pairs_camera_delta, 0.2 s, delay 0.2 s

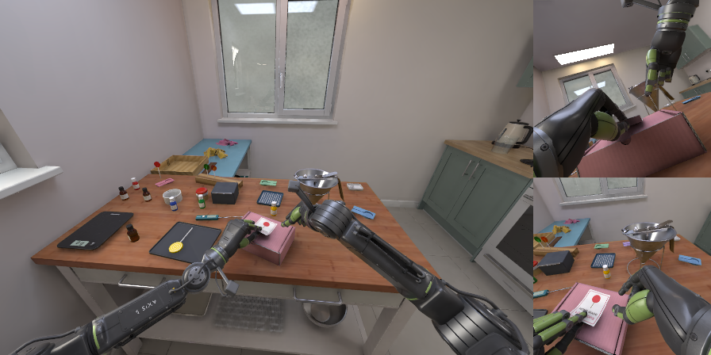R 65 137 598, -56 53 63, 47 -42 78, 10, tips 15 29 125, 15 65 126, 6 43 74, -10 40 66, -21 39 60. L -28 173 615, 60 9 79, -20 98 4, 0, tips 15 -41 124, 17 -51 126, 6 -45 63, -10 -42 56, -22 -42 51. Base. Camera 521, 0 -88 -47

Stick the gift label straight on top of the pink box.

R: position x=-46 y=+4 z=+35 rotation rx=-0.1 ry=+0.4 rz=+0.2 grip=-1 thumb thumb_x=+0 thumb_y=+0 thumb_z=+0 index index_x=+0 index_y=+0 index_z=+0 middle middle_x=+0 middle_y=+0 middle_z=+0 ring ring_x=+0 ring_y=+1 ring_z=+0 little little_x=+0 little_y=+0 little_z=-1 | L: position x=+0 y=-4 z=-2 grip=+1 thumb thumb_x=+0 thumb_y=+9 thumb_z=+0 index index_x=-2 index_y=-10 index_z=+0 middle middle_x=+0 middle_y=+1 middle_z=+1 ring ring_x=+0 ring_y=+0 ring_z=+1 little little_x=+1 little_y=+0 little_z=+0
